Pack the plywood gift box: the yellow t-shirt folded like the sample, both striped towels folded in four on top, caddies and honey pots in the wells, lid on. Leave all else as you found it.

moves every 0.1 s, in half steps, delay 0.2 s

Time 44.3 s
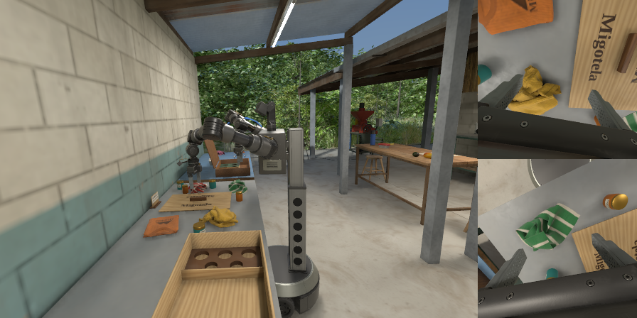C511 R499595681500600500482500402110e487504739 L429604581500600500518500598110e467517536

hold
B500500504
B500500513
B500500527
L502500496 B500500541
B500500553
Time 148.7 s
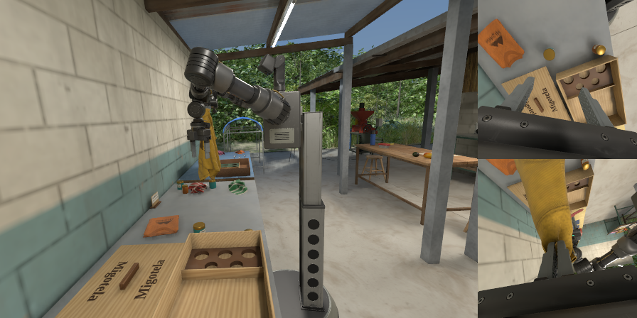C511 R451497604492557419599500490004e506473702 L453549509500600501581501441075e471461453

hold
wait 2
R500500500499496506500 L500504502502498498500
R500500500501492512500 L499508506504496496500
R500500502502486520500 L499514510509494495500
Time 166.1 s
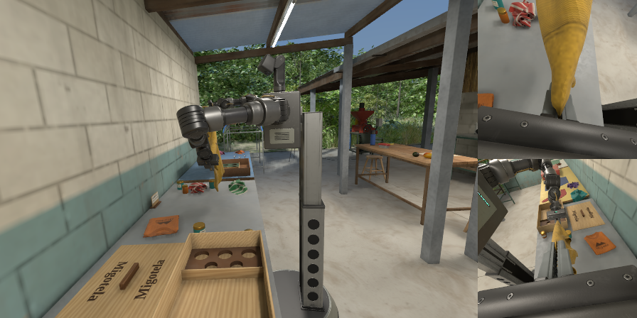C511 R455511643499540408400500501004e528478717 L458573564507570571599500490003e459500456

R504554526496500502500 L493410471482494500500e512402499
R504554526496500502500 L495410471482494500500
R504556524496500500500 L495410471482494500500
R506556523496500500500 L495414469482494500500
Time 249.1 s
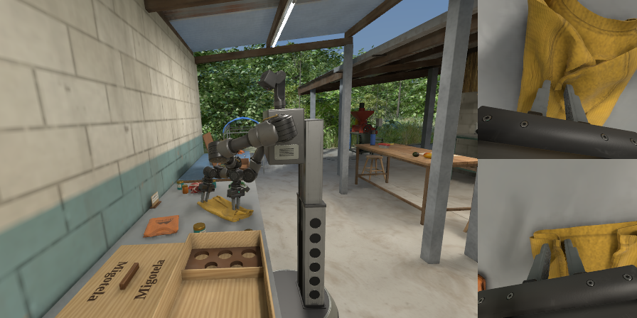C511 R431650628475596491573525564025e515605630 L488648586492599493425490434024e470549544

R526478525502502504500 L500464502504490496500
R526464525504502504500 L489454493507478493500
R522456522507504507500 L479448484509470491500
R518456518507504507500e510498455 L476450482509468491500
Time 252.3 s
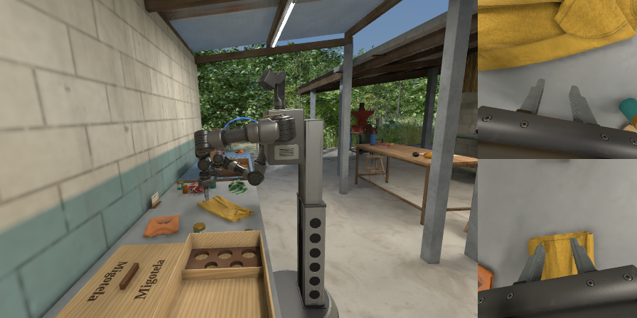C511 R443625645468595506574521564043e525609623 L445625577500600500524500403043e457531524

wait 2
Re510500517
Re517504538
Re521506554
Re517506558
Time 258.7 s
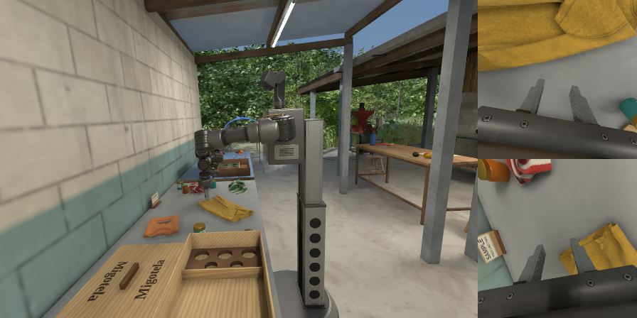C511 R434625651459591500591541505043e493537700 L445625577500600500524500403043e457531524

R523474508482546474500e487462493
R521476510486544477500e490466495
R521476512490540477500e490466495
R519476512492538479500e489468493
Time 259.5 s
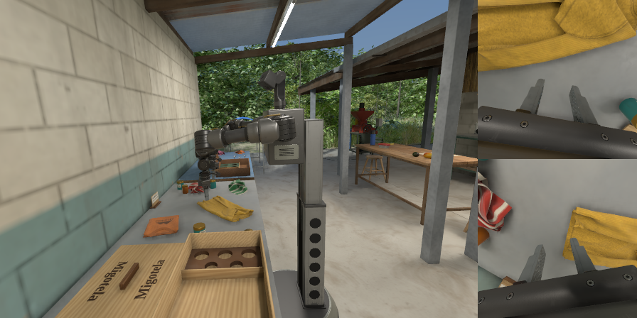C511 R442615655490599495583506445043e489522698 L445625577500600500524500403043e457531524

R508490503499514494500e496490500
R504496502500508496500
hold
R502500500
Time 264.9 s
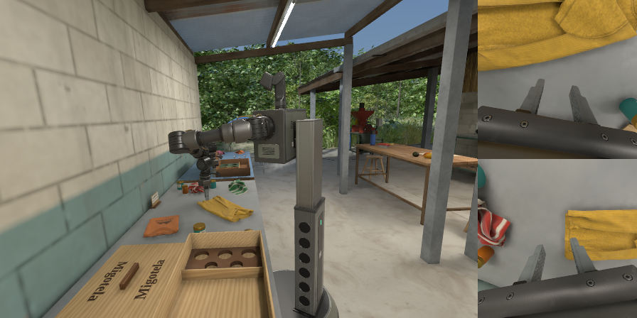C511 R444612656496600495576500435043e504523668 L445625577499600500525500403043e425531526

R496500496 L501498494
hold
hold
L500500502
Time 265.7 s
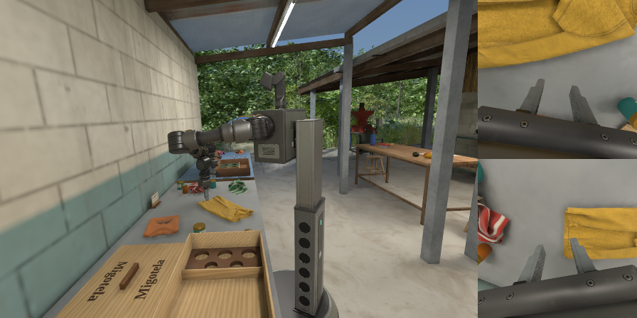C511 R443613655496600495576500435043e503523666 L445625576499600500525500403043e425531525

R508514499500504500500 L485506535500490498500
R514526497500508500500 L476510562502484498500
R520534500500510500500 L469514577502480496500
R522538498500510500500 L464514587502478496500
R522536496500510500500 L461514589502478496500
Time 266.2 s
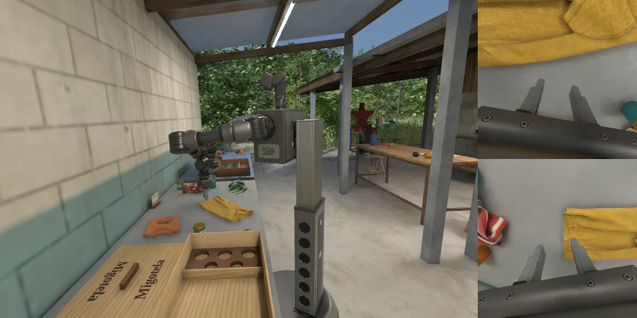C511 R445616654496600495574500433043e505526668 L442626584501600501532500405043e426533532

R523536494500510500500 L463514589502478496500
R522536496500510500500 L464516587502478498500
R519540494500510500500 L464520585500478498500
R513546491498510498500 L466526585498478496500
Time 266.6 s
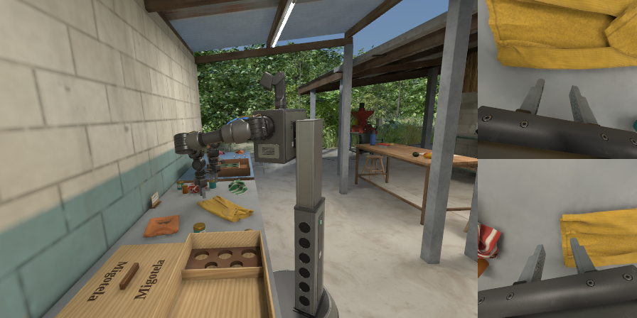C511 R449623654495600495569500428043e507531672 L434629601504600502546500411043e430536546

R505554486494508495500 L470536582497482494500
R500560480492506495500 L475544574495486493500e569524619
R498558480492504495500 L478546562493488493500e587522625
R498548484494504495500 L481538552494490495500e599532620
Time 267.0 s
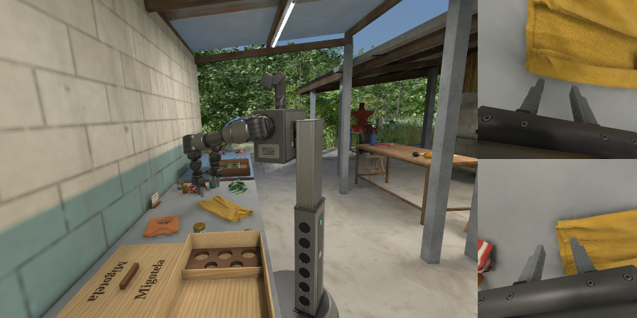C511 R451632652497600493565497424043e507539668 L428635617507600501557496418043e440540566

R499534488496504496500 L484530537496492498500e597544596
R499524490496502498500 L489516529e586544568
R499512494 L490504519e555530537
R498504498500500500500 L495498512
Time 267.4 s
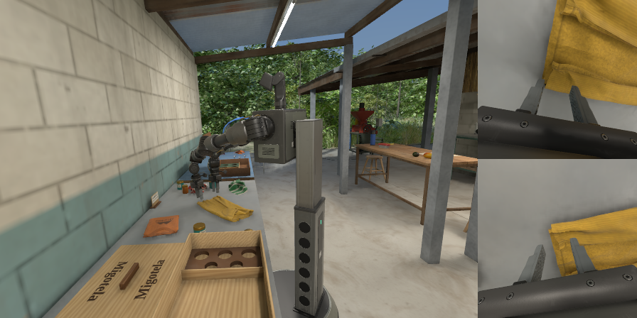C511 R451641649500599489562492422043e505545661 L425642626511599497562491422043e458548586

hold
hold
R500500500
R502504500 L502504500
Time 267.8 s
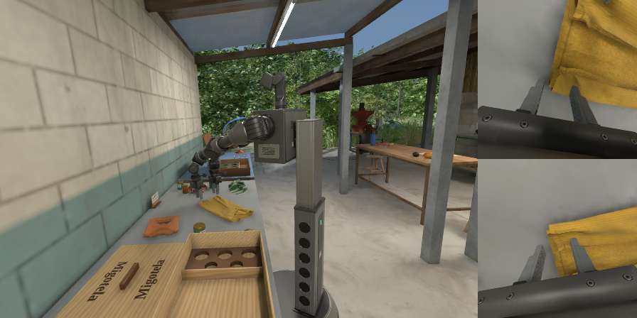C511 R451642648500599489562491422043e505545660 L424642628511599498562491422043e461549588

R502516500e500514502 L502516500e500516500
R500532500e500530502 L502532500e500532500
R498540500e500540502 L500542500e500544500
R498536500e500536502 L498536500e500538500
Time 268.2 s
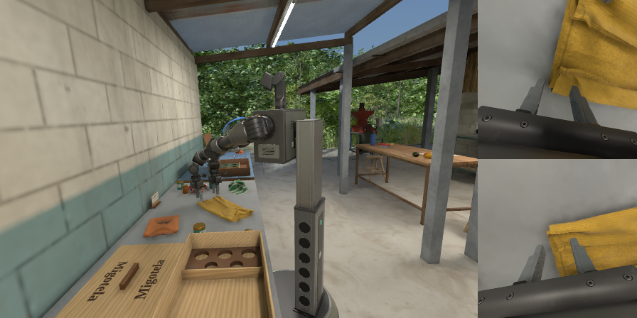C511 R451644648500599489562491422043e505548660 L425644628511599498562492422043e461552588

R500522500e500522502 L498522500
hold
hold
hold
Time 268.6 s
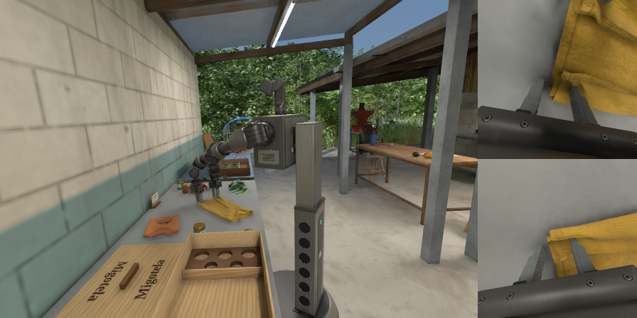C511 R450651648500599489562491422043e505553661 L424651628511599498562491422043e461557588

hold
hold
hold
R500502500 L502502500
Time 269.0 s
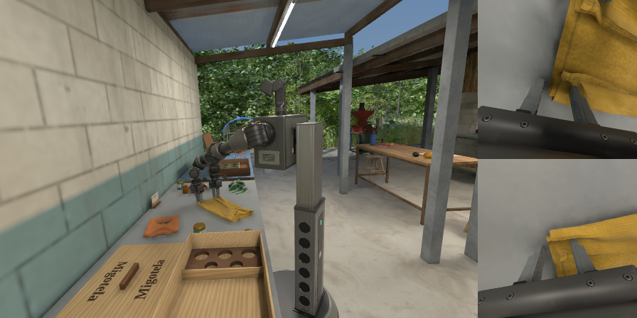C511 R451650648500599489562491422043e505553660 L424650628511599498562491422043e461557588

R500504498 L502504500
R500506498 L502506498
R500506500 L500506498
R500506500 L500506500
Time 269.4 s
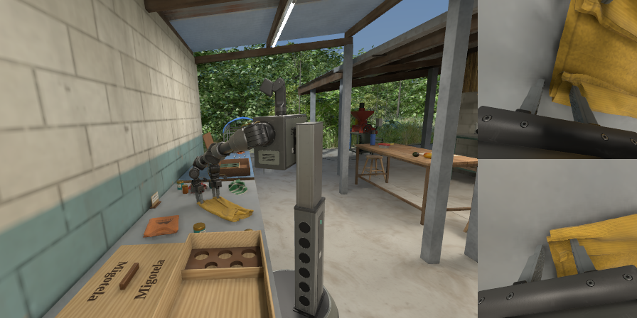C511 R451651648500599489562491422043e505553660 L425651628511599498562491422043e461558588

R500506500 L500506500
L502506500
R502506498500500500491 L502506500500500500491
R502506496 L502506498
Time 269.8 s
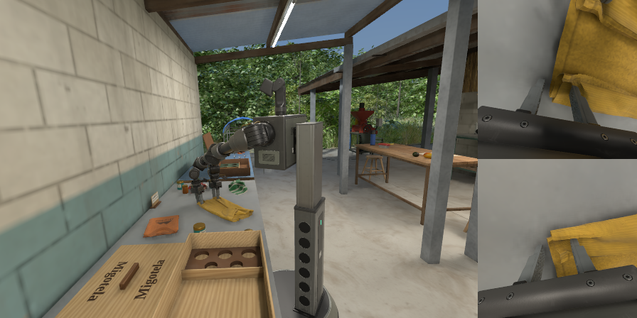C511 R450652648500599489562492422043e505554659 L425652628510599498562492422043e461558588

R505506494498500500484 L504506496500500498484
R507504493 L507504493
R505504494500500500493 L507504495500500500493
R505504494 L505506494
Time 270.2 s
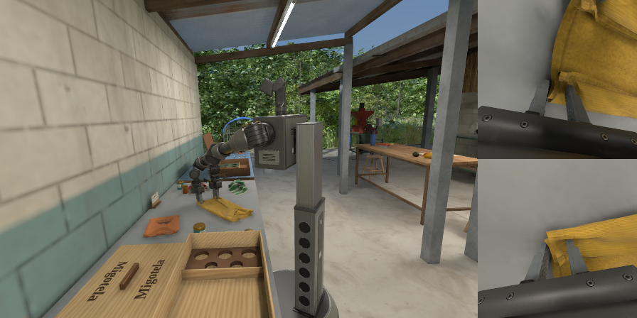C511 R451652648500599489562492422027e505554660 L425652627511599498562492422027e461558588

R505506494500500500493 L505506494500500500493
R505506494 L505504492
R505506494500500498495 L505506494500500498495
R507504495 L505506494
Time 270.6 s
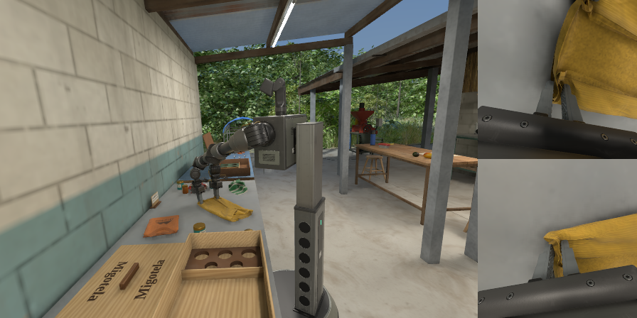C511 R452652646499599489562492422014e506554662 L426652626510599498562492422013e460558587

R505506494500500500495 L505506492
R505506492500500500495 L505504492500500500500
R505504492 L505504492
hold
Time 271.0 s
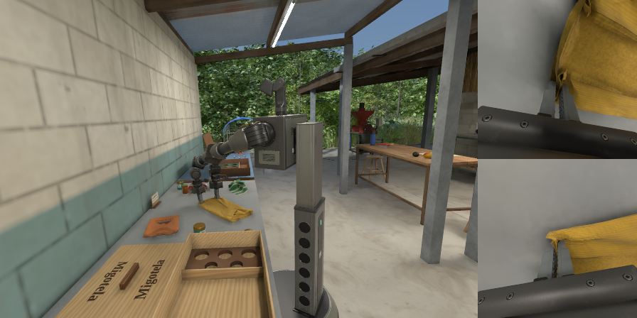C511 R453652646500599489562492422004e506554662 L427652625511599498562491422008e459558586

hold
R500504500498500500490
hold
hold
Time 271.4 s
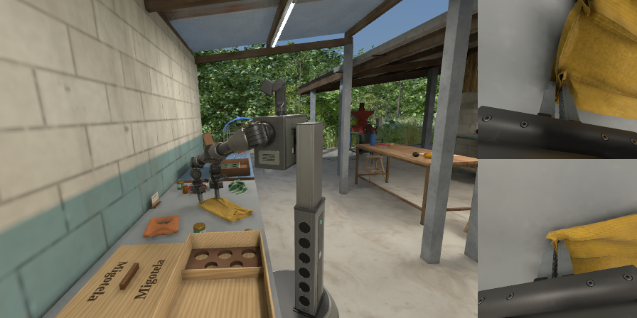C511 R453652645500599489562492422004e506554662 L427652625511599498562491422008e457557585

hold
hold
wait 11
R504492496502500502500 L503494494502500500500
R507478493501502506500 L507480489504500498500e428478431
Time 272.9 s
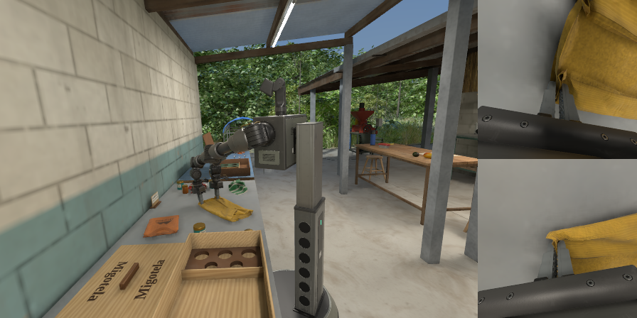C511 R453652645500599489562491422004e506554663 L427652625511599498562491422008e457557585

R513460485503502508500 L508458483510500501500
R516446477505500511500 L514444477512502501495
R523438474507500513500 L521436474516500503500
R527438470507500515500 L525434470516500503500
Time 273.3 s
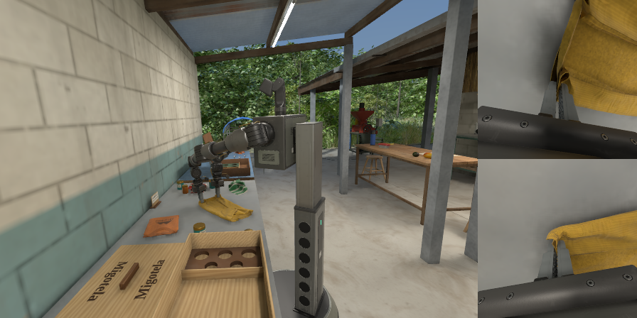C511 R455645642495599491562496422004e509550671 L429645622510599502562495422006e442553568

R529442467507500515500 L529440465516500503500
R530448463507498513500 L532446463514502503500e460474414
R532454459509500509500 L534454457512500503500e465464420
R535458453507500509500 L539458453510500505500
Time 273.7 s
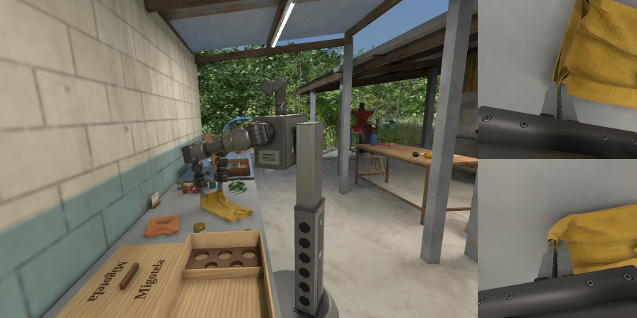C511 R460635637486599495562504422004e511545677 L433635616507599511562504422004e434550553

R539462451507500509500e485470485 L541462452510500505500
R539464451507498509500e478448476 L541464452510502505500
R539464451509498509500e471432465 L539466451510502505500
R539464451509500509500e470434455 L539466451512502505500e488478439
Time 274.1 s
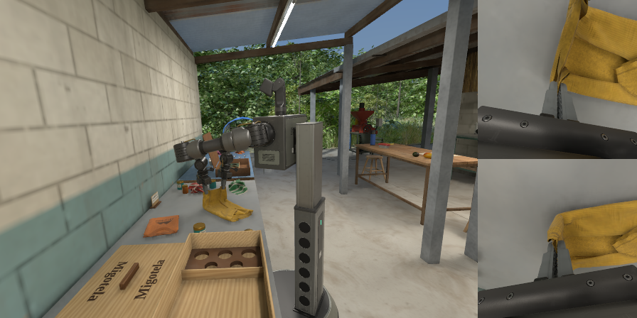C511 R468626627479598500562513422004e509538676 L441626606503598519562513423004e427545536

R541464450509500507500e469434445 L541464450512500505500e489466445
R541464452507500507500e472438439 L541462452510500505500e491464451
R536468457507500507500e475454441 L536468457508500503500
R529474465505500507500e481458446 L529474465508502503500
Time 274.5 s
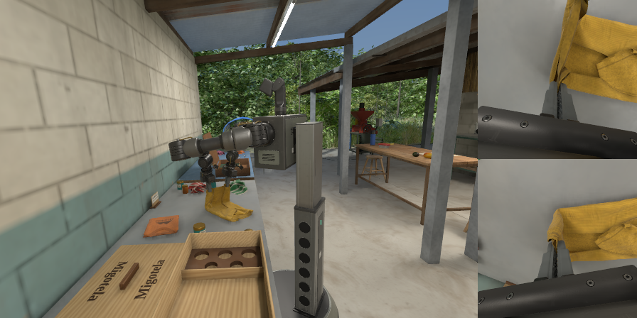C511 R475619617474596506561521424004e504525666 L449619597499596527561521424004e425539525

R521482474504500504500e486462454 L521482474506502503500
R514486483504500502500e490462459 L516486481504500502500
R509492491
hold
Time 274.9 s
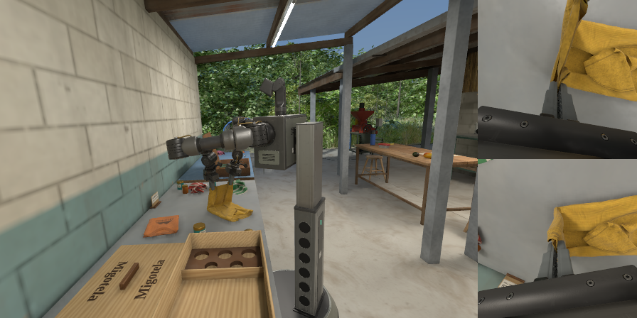C511 R480615612471595509560526424004e501517657 L454615591498595530560526424004e425538519

hold
hold
L500500500
hold
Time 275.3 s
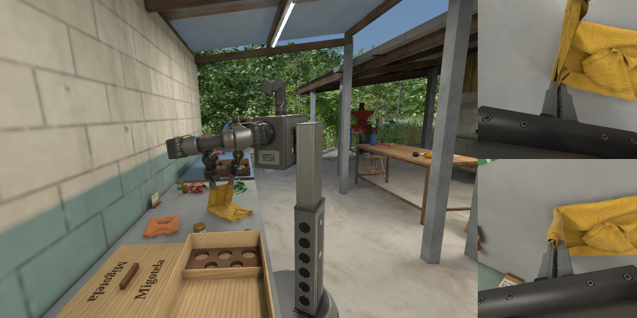C511 R480614611471595509560526424004e500516656 L454614591498595530560526424004e425537519

hold
hold
hold
hold
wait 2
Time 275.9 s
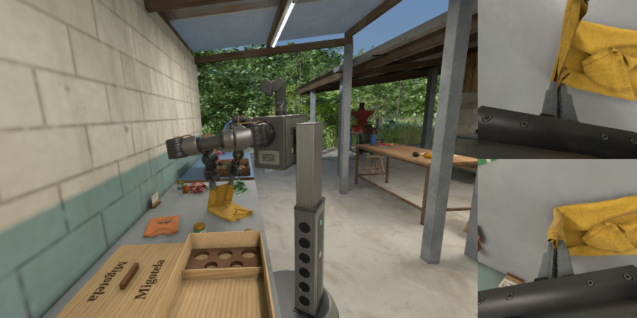C511 R480614611471595509560526424004e500516656 L454614591498595530560526424004e425537519

hold
R498498500 L500500502 B499500500
R496498502 L496500504 B498500500
R493500505 L494500503 B496500500
R491500507 L491498505 B495500500
R489500507 L489498507 B493500500
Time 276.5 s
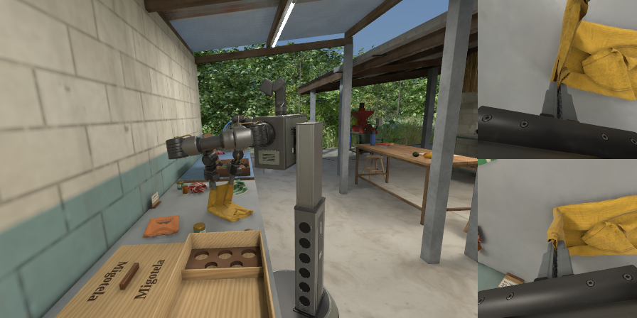C511 R480614611471595509560526424004e501516656 L454614591498595530560525424004e425537518

R487498509 L487498509 B492500500
R485500511 L485500511 B491500500
R483500512 L483500512 B490500500
R479500514 L479500514 B488500500
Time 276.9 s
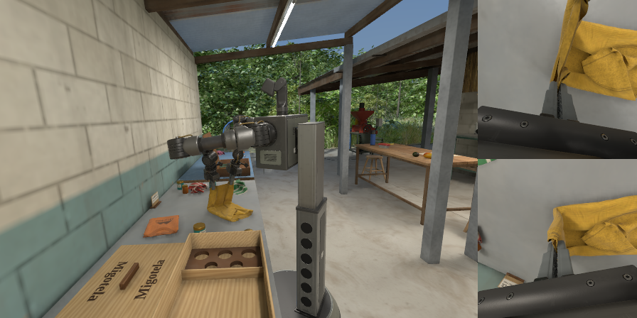C511 R480614611471595509560526424004e504517656 L454614590498595530560525424004e428537517

R476498516 L476500516 B487500500
R476498516 L476498516 B487500500
R476500516 L476498518 B486500500
R474500518 L472500517 B485500500
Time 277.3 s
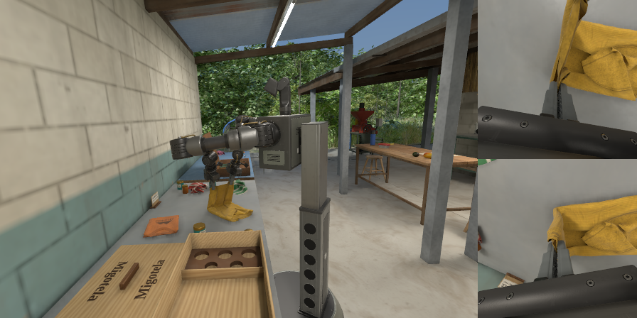C511 R480614611471595509560526424004e510517656 L454614591498595530560525424004e432537515

R470500519 L470500519 B484500500
R470498519 L470500519502500502500 B484500500
R470500519 L470498519 B483500500
R470500521 L470500519 B483500500
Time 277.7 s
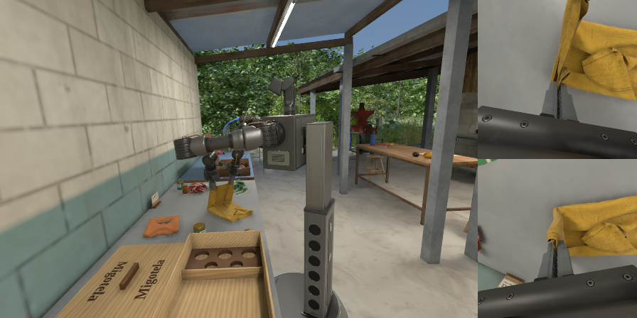C511 R480614611471595509560526424004e516518655 L454614591498595530560525424004e438537513

R470500521 L470500521 B482500500
R470500521e502498504 L470500521 B482500500
R470500519e502494502 L470498521 B483500500
R468498521 L468498519 B483500500
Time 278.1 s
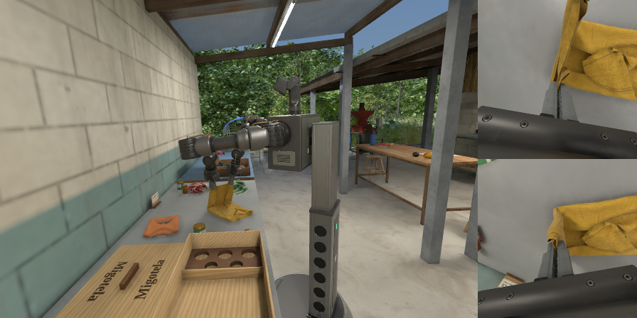C511 R480614611471595509560526424004e523518652 L454615591498595531560526424004e444537511

R468498519 L468500521 B483500500
R470498519 L470500519 B484500500
R472500519 L472498519 B484500500
R472500519 L472498519 B485500500
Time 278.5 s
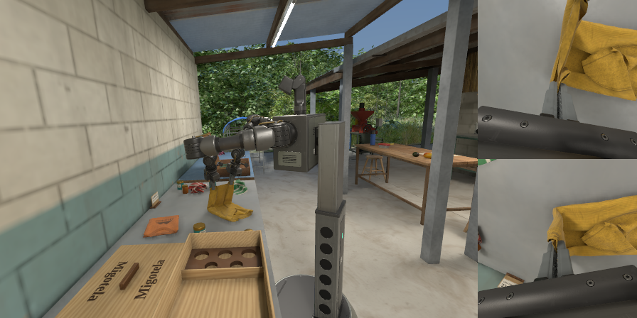C511 R480614611471595509560526424004e529518649 L454614591497595531560526424004e450537510

R474500518 L474498518 B486500500
R476500516 L476500516 B487500500
R478502516 L476502516 B487500500
R481500514 L479500514 B488500500
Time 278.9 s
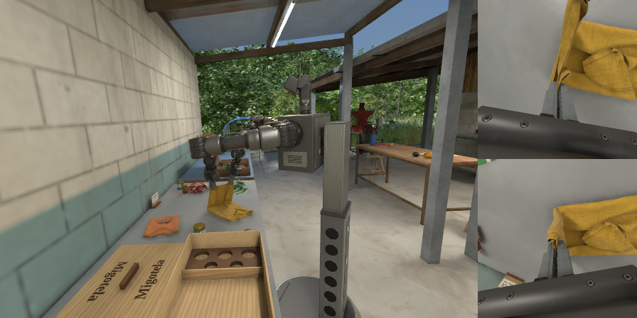C511 R480614611471595509560526424004e534518646 L454614591497595531560526424004e456537510

R481498512 L481498512e501488514 B489500500
R483498510 L483498510e501490514 B491500500
R485500509 L485500511 B492500500
R487500507 L489502509 B494500500
